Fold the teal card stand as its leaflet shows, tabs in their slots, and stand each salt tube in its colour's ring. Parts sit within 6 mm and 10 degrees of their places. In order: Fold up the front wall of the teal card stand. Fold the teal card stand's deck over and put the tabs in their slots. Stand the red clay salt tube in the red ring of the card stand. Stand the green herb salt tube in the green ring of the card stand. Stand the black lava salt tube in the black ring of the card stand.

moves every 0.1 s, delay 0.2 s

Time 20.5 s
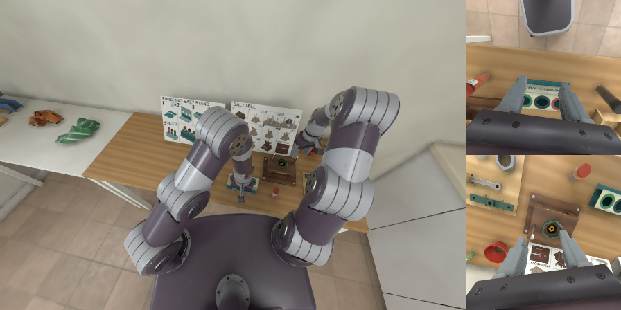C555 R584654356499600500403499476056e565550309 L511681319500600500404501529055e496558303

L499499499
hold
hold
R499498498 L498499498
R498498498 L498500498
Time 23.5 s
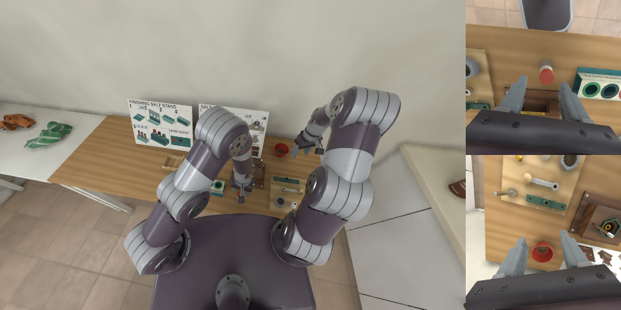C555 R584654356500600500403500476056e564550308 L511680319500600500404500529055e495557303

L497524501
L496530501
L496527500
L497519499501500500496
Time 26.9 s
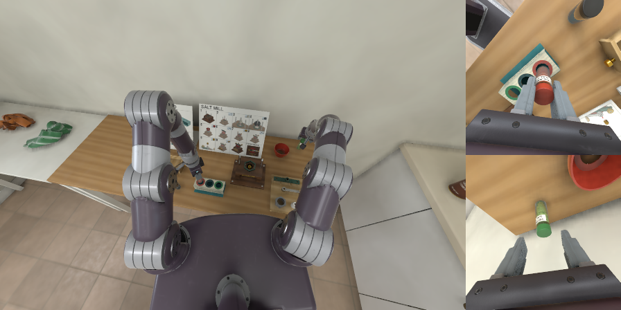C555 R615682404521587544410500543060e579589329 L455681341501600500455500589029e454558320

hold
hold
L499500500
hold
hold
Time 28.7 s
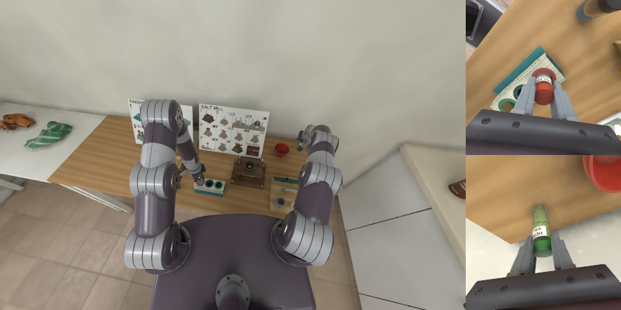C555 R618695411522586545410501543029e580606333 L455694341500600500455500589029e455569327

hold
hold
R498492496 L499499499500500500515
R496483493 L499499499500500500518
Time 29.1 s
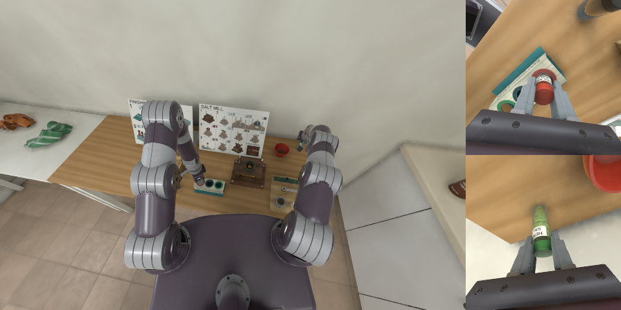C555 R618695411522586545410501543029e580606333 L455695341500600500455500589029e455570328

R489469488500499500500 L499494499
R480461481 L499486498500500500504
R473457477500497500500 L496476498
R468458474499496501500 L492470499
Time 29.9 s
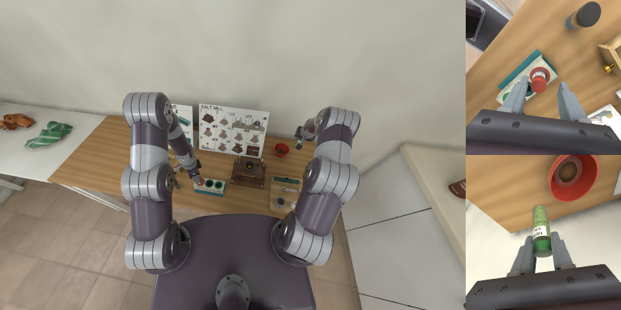C555 R602671397519586547407500537029e572574325 L450683341500600500455500589055e452560321

R462493457499495501500 L452501498
R462495456499495500500 L455501498
R461496455499495500500 L464501498
R461496455499494500500 L476501498500500501504
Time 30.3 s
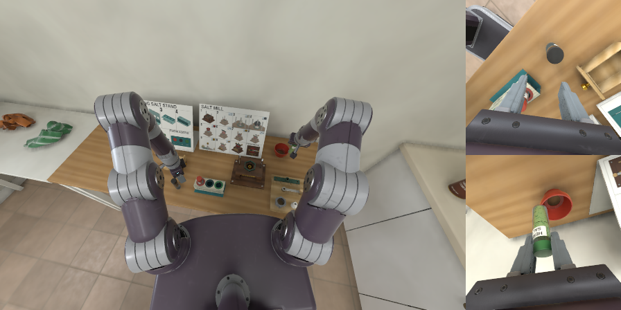C555 R587666380516586548405500531029e565561316 L432682341501600500455500589055e439559319

R462496456499493501500 L488500498
R463496456500492501500e483486476 L496500499500500501497
R463496456500491501500e483487475
R462496457499490500500e483488477
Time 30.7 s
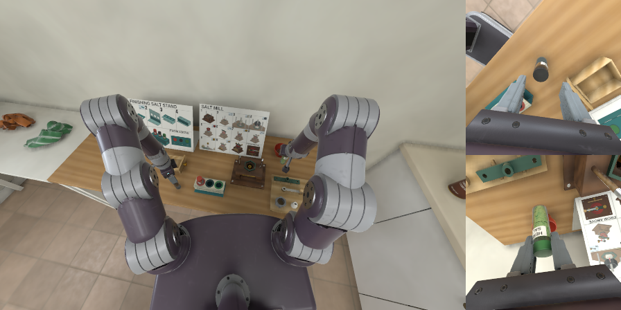C555 R571665362512586549403500523029e558553307 L423682340501600500455500589059e431560318

R458497464499488500500e482490482
R453498473500485501500e481494487 L500499499
R447500483500482501500e479497493
R443501491499480501500e476500498
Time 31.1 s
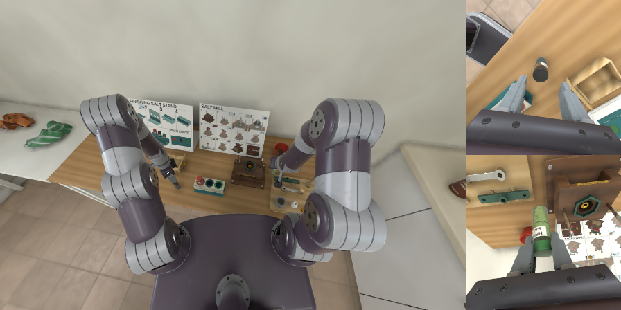C555 R553663347505586550400501507029e550547298 L423682341500600500455500589056e431560318

R440502495499479501500e475502501
R440502495500479501500e475503501
R439503494500479501500e475505501
R440504493500480502500e474507501
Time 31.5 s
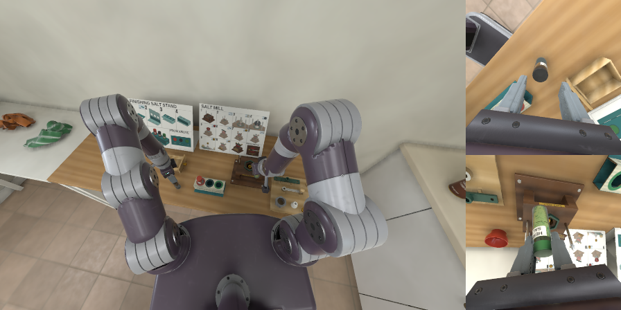C555 R533664344493587549401501483029e540547296 L423682341500600500455500589056e432560318

R441507490500480502500e473510502 Le500500501
R442509489500481501500
R444511489500483501500
R447513490500484501500
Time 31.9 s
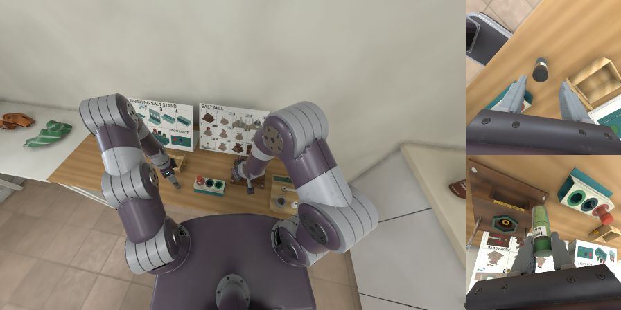C555 R505667341478587545411501453029e529550297 L423682340500600500455500589056e432560318

R456518493500487501500
R466523496500491501500
R479521499500495501500
R490516500
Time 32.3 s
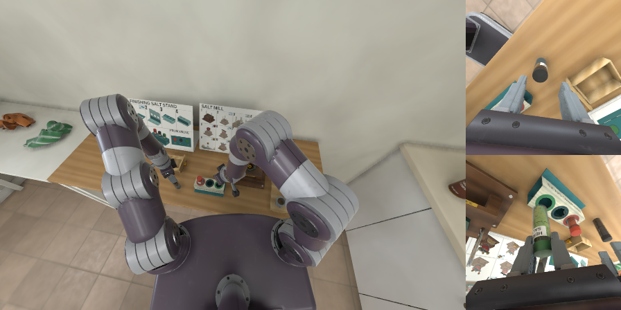C555 R486673339470587540422501438029e517557299 L423682340500600500455500589056e432560318

R497508500500499501500
R499502499
hold
R501499499
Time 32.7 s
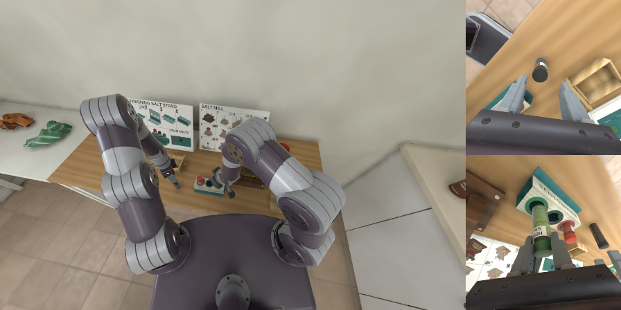C555 R480680339468587538424500434029e512563301 L423682340500600500455500589056e432560318

hold
hold
R502499499 L502499499
R503499500 L503499499
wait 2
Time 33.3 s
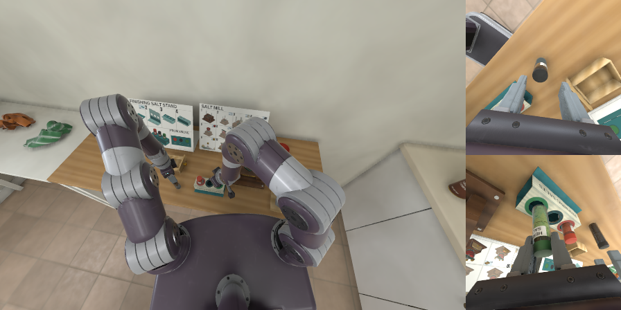C555 R480680339467587538425500434029e512564302 L423682340500600500455500589056e432560318

hold
R502502500 L500504497500500500495
R503505501 L499510494500500500488
R502507501 L499519493
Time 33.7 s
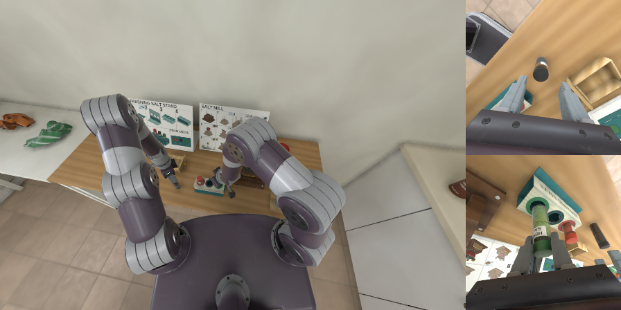C555 R481680339467587538424500434029e512564302 L423682340500600500455500589055e432560318

R501509500 L499524494
R501514499 L499522496
R501517499 L500516498500500500496
R502517499 L501510498
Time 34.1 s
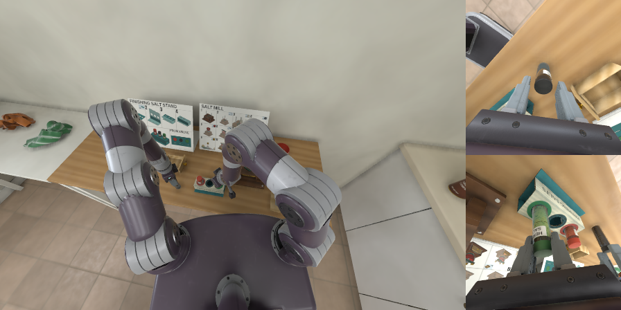C555 R481684340467587538425500434029e511567304 L423691338500600500455501589044e430565321

R502516499 L501505499501500500475
R501512499 L501501499
R501508498
R501504499
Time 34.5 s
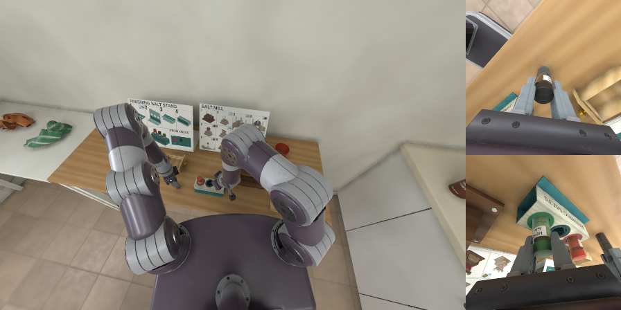C555 R481692340467587538425500434029e509573307 L422695338501600500455500589029e428570323

R501502500
R501501499
hold
hold
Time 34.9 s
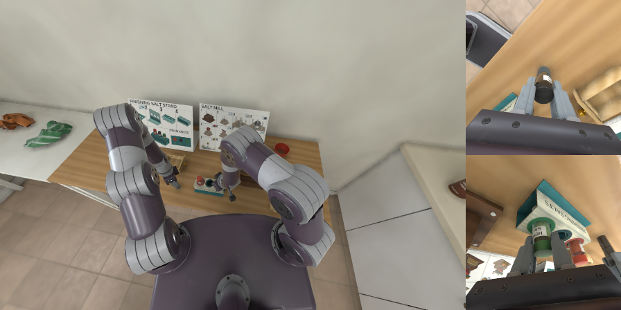C555 R481694340467587538425500434029e508576308 L422695338501600500455500589029e428570324

R501500499500500500515 L503491499
R501499499500500500519 L506480498500501501500
R503494497 L515466497500503500500
R506488494500500500506 L524457495500505500500
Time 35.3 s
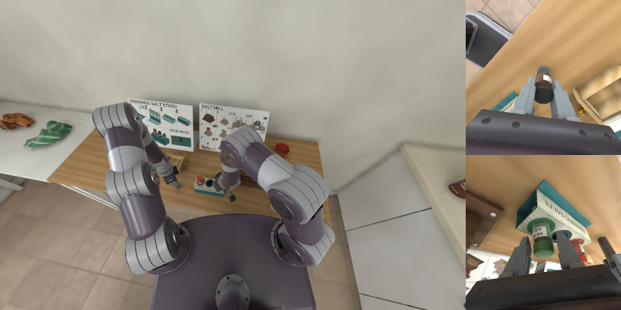C555 R481694339467587538425500434048e508576307 L423693338501600500455500589029e429569323

R511478490 L532454493499506500500
R517470487500501500504 L538458493499506500500
R526468488500505500500 L545466494499506499500
R534470491500508500500 L550475496500506499500
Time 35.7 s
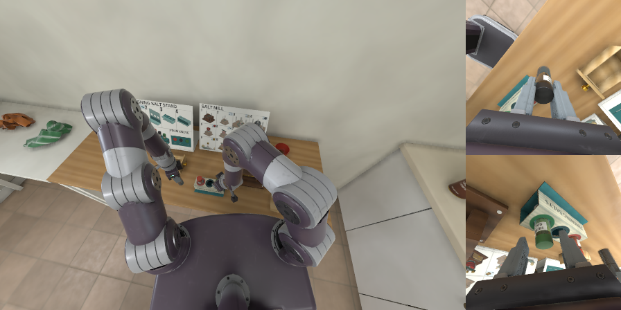C555 R483689337467587538425501434054e510571305 L431678336500600501460499592029e438555315

R540473493500510500500 L555484500500506499500
R541477495500510500500 L557492503500506499500
R533484497500508500500 L551501504500505499500
R522490498500506500505 L541510504500504499500
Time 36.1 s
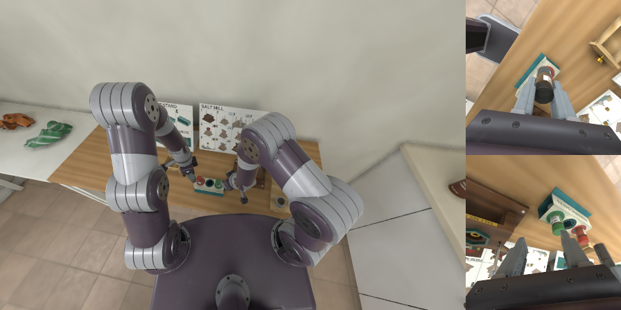C555 R498676333472586542417500444058e519559300 L454667336499600500469499595029e452546308

R511494499500504499500 L525523505
R503497500500502499497 L511531505
L503529505
L501520503
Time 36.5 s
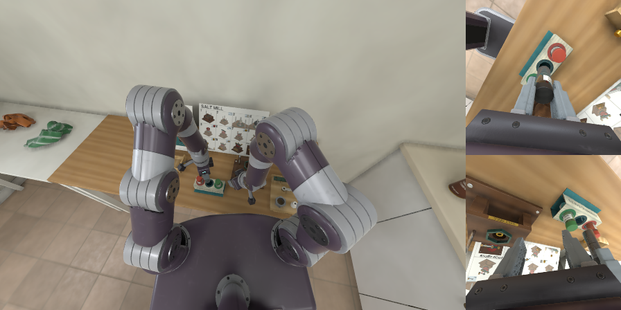C555 R506672332475587543413500450063e525554297 L468674338499600500474500597029e463550312

L501510500
hold
hold
hold
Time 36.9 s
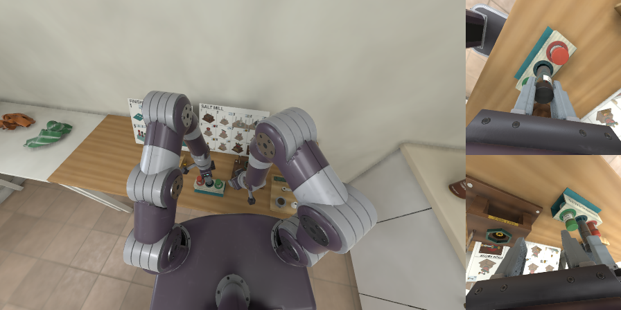C555 R506672332475587543413500450060e526553297 L469681339500600500474500597029e465557318

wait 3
L500499499
R499500498 L499499499
hold
R500499499
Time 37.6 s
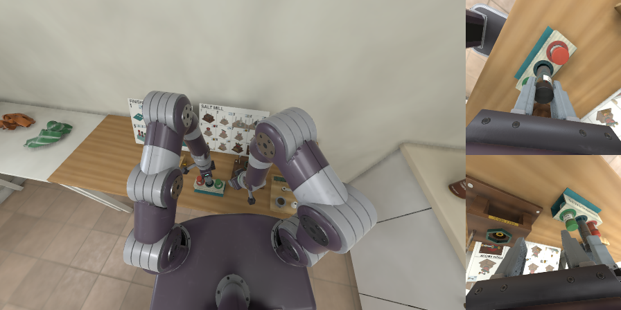C555 R506672332475587543413500450060e526553297 L469681339500600500474500597029e465557318

hold
hold
L500500498
L500501497
L500505497
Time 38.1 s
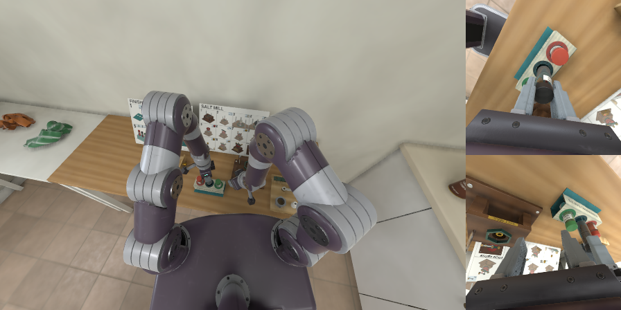C555 R506672332475587543413500450060e526553297 L468681339500600500474500597029e465557318

L500510498
L500516499
L500521499
L500520499
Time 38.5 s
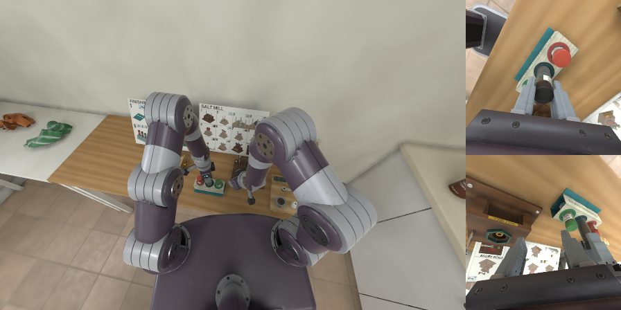C555 R506672332475587543413500450060e526553297 L468684339500600500474500597029e465559320

L500515499
L500510498
L500506499
hold
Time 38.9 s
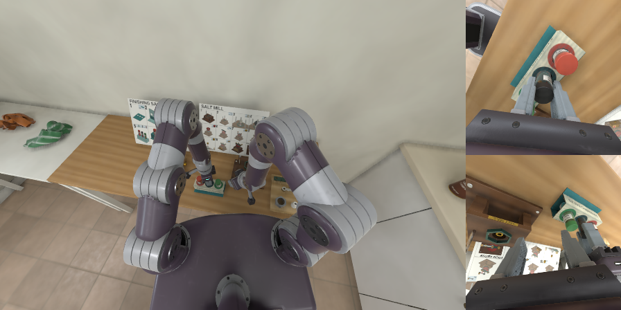C555 R506672332475587543413500450060e526553297 L468692338500600500474500597029e466567324

hold
hold
L500499499500501500514
L500499499500501500513
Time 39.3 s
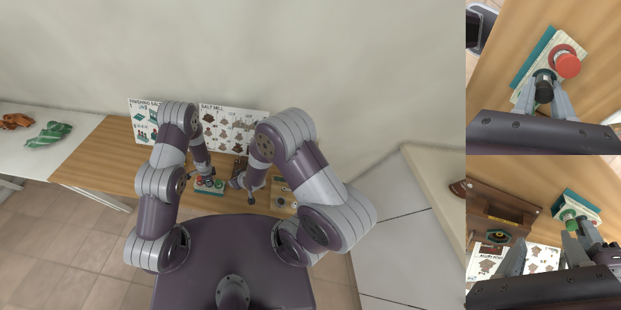C555 R506672332475587543413500450060e526553297 L468694338500600500474500597029e466568325

L500499499500500500500
hold
L500496499500500500505
L500490499
L498481499500500500504
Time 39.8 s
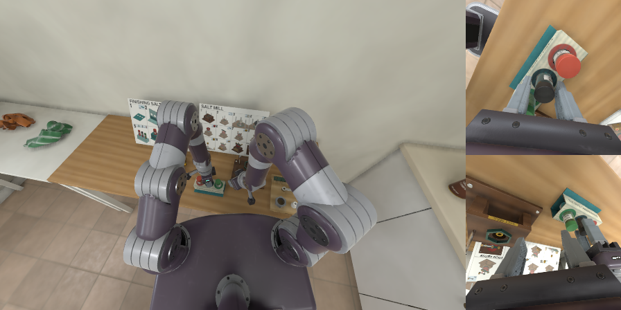C555 R506672332475587543413500450060e526553297 L468694339500600500474500597042e466568326

L495471499
L485469498
L472474497
L460482496500500500504
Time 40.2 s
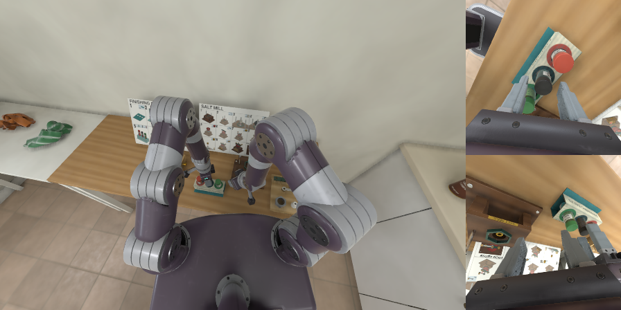C555 R506672332475587543413500450060e526553297 L467686338500600500474500597051e465562321

L452486495
L450489495
L451490494
L459492495
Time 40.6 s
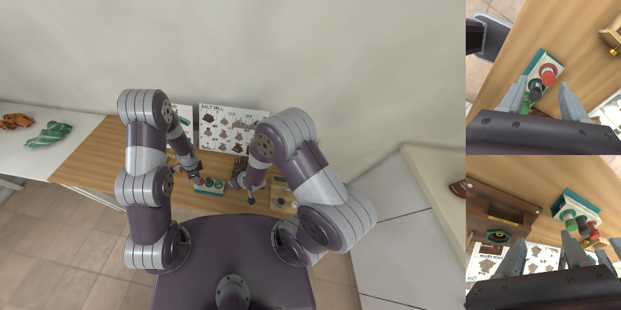C555 R506672332475587543413500450060e526553297 L455678338501600501474499597055e452554317

L470494496
L482496498499500501504
hold
L499499499500500501497
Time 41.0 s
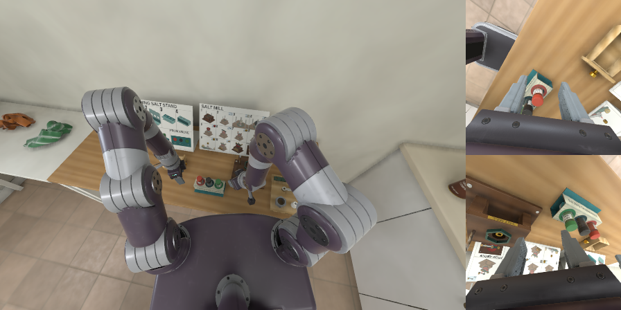C555 R506672332475587543413500450060e526553297 L436675336501600501474500597055e441552313

hold
hold
hold
hold
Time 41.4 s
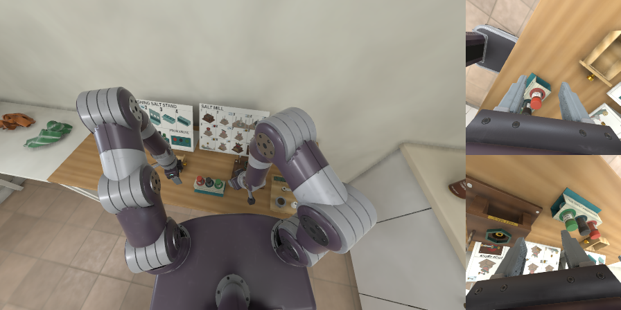C555 R506672332475587543413500450060e526553297 L433674335500600500474500597056e440552312

hold
hold
hold
hold
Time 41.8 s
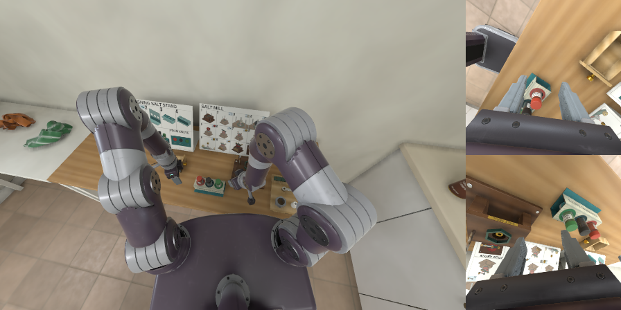C555 R506672332475587543413500450060e526553297 L433674335500600500474500597056e440552313

hold
hold
hold
hold
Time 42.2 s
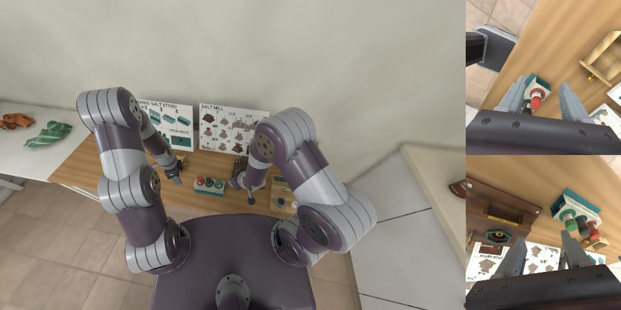C555 R506672332475587543413500450060e526553297 L433674335500600500474500597056e440552312

done
